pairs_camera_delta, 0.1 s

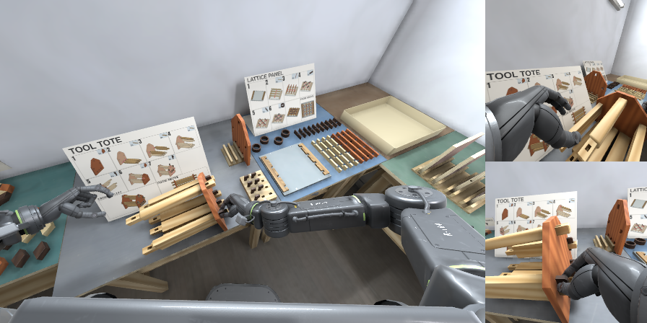R -66 166 572, -68 57 46, -21 -76 62, 0, tips 12 32 104, 14 48 106, 6 38 53, -9 35 47, -18 35 43. L -376 116 479, 74 32 59, 3 86 -50, 39, tips 13 -13 104, 20 -65 106, 5 -65 105, -8 -34 55, -18 -33 50. Base. Camera 670, 0 -63 -78

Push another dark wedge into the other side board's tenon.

R: position x=+0 y=+1 z=+1 rotation rx=+0.0 ry=+0.1 rz=+0.0 grip=+2 thumb thumb_x=+0 thumb_y=-4 thumb_z=+0 index index_x=-1 index_y=+4 index_z=+0 middle middle_x=+0 middle_y=+0 middle_z=+0 ring ring_x=+0 ring_y=+0 ring_z=+0 little little_x=+1 little_y=-1 little_z=+0 | L: position x=+0 y=+0 z=+0 rotation rx=+0.0 ry=-0.1 rz=+0.1 thumb thumb_x=+0 thumb_y=+0 thumb_z=+0 index index_x=+0 index_y=+0 index_z=+0 ring ring_x=+0 ring_y=+0 ring_z=+0 little little_x=+0 little_y=+0 little_z=+0 | base forward=+0 left=+0 turn_left=+0.0
